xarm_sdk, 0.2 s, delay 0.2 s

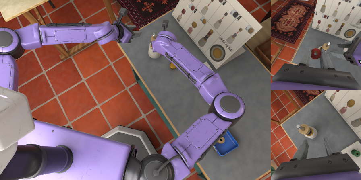R 613 -146 155, 39 14 -91, 33 -94 0, 54. L 632 -19 227, 58 -39 -72, -56 -83 0, 31. Base. Camera 131 -242 1070, 25 17 -95, 25 -96 -11
right.set_servo_cartesian([613.0, -146.1, 154.6, 180.0, -24.4, 19.3])
right.set_gripper_position(492)
left.set_servo_cartesian([631.5, -19.0, 227.5, -180.0, -44.0, -33.9])
left.set_gripper_position(284)
base.move(0.0, 0.0, 0.0)

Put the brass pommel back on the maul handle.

right.set_servo_cartesian([594.1, -200.5, 78.3, 180.3, -5.4, 19.2])
left.set_servo_cartesian([611.5, -63.4, 226.3, -180.0, -43.9, -36.2])
left.set_gripper_position(194)
base.move(-0.1, 0.0, 0.0)
